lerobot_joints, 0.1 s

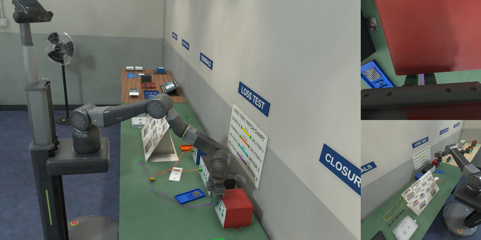R joints 31 78 33 0 69 -29, 650 -430 59, -1 0 -100, -3 -100 0, 10. Torso joints 544. Base. Camera 222 -1448 923, 21 90 -39, 98 -21 6
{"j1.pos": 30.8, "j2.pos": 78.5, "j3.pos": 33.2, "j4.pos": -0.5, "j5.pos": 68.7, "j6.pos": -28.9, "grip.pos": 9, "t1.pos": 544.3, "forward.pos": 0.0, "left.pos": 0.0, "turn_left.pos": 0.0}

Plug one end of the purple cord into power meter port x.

{"j1.pos": 30.3, "j2.pos": 79.8, "j3.pos": 30.2, "j4.pos": 0.0, "j5.pos": 69.3, "j6.pos": -28.5, "grip.pos": 0, "t1.pos": 544.4, "forward.pos": -0.1, "left.pos": 0.0, "turn_left.pos": 0.0}
